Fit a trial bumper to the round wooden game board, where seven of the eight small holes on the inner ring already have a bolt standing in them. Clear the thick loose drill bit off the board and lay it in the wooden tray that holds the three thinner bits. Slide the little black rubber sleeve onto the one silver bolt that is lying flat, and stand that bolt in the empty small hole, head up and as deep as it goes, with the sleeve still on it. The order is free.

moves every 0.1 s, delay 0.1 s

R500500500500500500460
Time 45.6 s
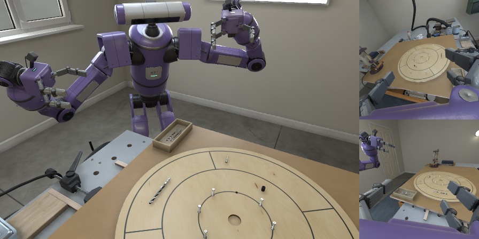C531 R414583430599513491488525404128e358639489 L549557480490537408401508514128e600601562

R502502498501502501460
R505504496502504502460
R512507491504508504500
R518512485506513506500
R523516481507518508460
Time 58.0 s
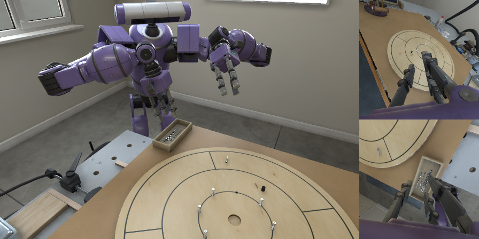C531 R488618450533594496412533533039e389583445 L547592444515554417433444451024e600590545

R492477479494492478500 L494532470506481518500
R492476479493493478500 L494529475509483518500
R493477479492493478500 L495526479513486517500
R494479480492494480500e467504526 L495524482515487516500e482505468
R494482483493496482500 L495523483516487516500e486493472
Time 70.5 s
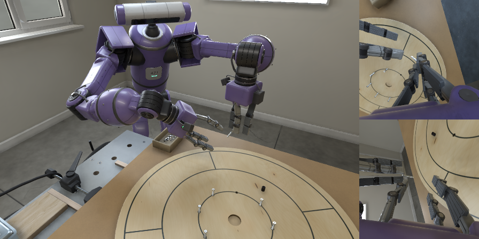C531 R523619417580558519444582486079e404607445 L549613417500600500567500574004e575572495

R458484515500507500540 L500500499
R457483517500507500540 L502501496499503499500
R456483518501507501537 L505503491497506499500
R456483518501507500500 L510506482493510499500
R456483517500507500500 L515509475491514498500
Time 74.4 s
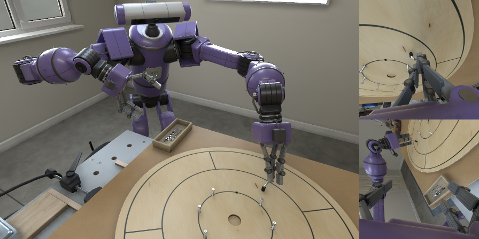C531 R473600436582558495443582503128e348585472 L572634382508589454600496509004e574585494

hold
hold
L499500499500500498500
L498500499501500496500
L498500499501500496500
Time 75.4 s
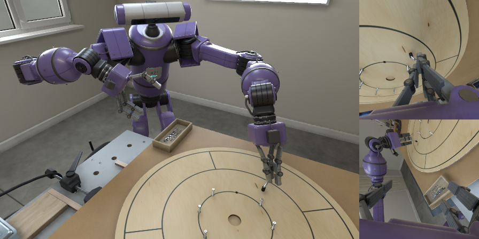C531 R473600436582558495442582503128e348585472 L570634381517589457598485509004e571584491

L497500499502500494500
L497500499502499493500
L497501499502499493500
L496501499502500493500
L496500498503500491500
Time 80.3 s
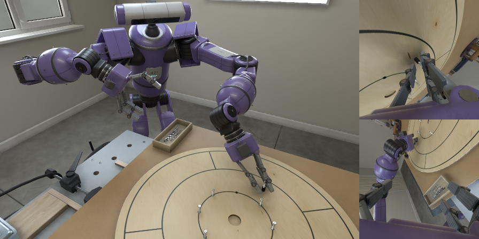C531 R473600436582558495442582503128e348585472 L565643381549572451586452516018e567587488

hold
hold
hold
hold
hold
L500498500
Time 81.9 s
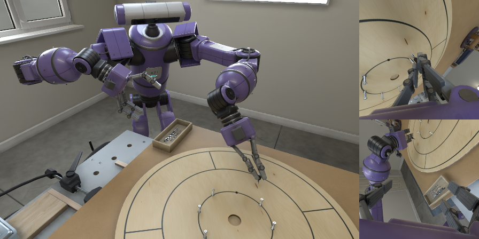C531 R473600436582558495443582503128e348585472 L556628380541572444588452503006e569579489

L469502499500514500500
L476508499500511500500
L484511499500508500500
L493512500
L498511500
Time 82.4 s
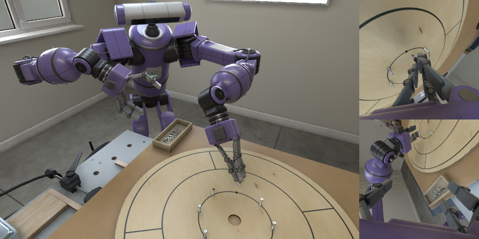C531 R473600436582558495442582504128e348585472 L544632379531572438587452487006e569581490

L500509500
L500505500
L500502500
hold
hold
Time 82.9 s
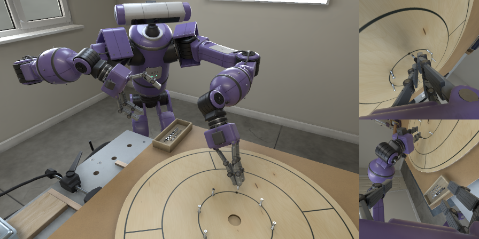C531 R473600436582558495442582503128e348585472 L544635380531572438587452487006e569582489

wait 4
L499501499
L499503499
L498505499
L498506499
L499505499
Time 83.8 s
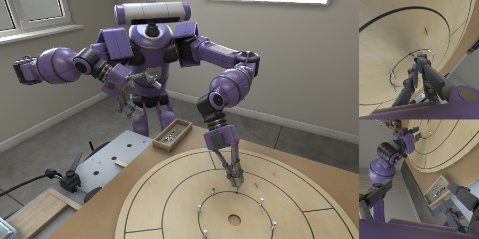C531 R473600436582558495442582503128e348585472 L544637379531572438587452487006e569583489

L500504499
L500504500
L500505500
L500506500
L500506500
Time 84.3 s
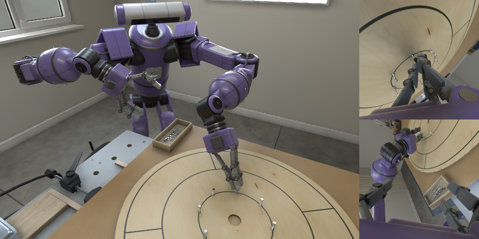C531 R473600436582558495442582503128e348585472 L543640379531572438587452487006e568585489

L500507500
L500507500
L500506500
L500504500
hold
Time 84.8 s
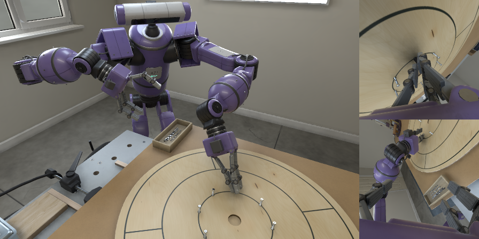C531 R473600436582558495442582503128e348585472 L543643379531572438587452487006e568586488

hold
hold
hold
hold
L500500500500500500519
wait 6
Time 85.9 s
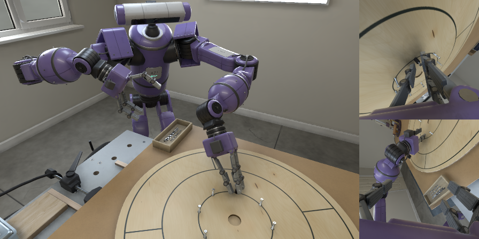C531 R473600436582558495442582503128e348585472 L543643379531572438587452487026e568586488

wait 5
L500498500
L500495500
L500491500
L500488501500500500540
L499483502500500500540
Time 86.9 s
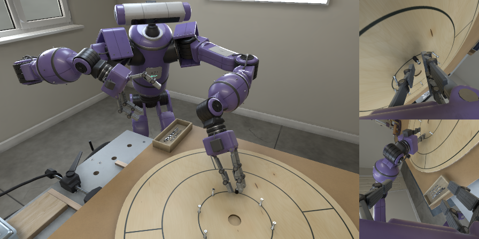C531 R473600436582558495443582503128e348585472 L543640379531572438587452487026e568585489

L499478504500500500540
L497472509499501501540
L496469516497503501540
L496468523495504502540
L495467529493505503540
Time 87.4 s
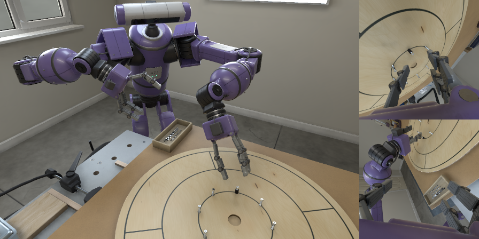C531 R473600436582558495443582504128e348585472 L542626384528570434587452486066e575577495

L495467532492506503540
L495469533492506503540
L495472530492505503533
L496477525493505502500
L497484517496504502500
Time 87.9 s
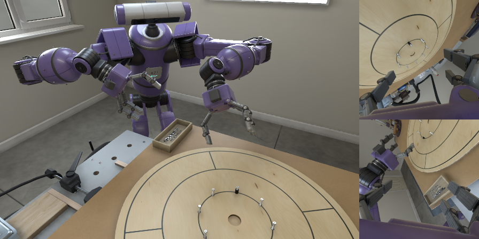C531 R473599436582558495443582503128e348585472 L539609401518560422588454485128e587571512

L499491510498502501500
L500496505499501501500
hold
L500500500500500500500
hold
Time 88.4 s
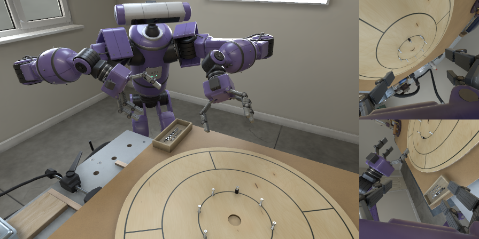C531 R473600436582558495443582503128e348585472 L538605406514558419588455484128e589570515

hold
hold
hold
hold
hold
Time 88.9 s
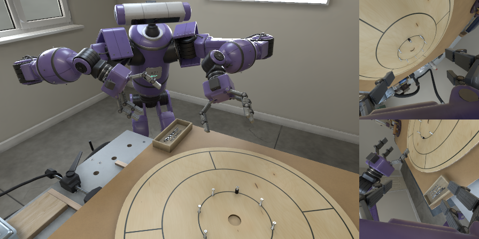C531 R473600436582558495442582503128e348585472 L538605406515557419588455484128e589570515

hold
hold
hold
hold
hold
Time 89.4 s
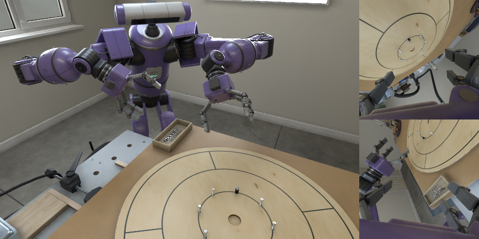C531 R473600436582558495442582503128e348585472 L538605406515557419588455484128e589570515

done
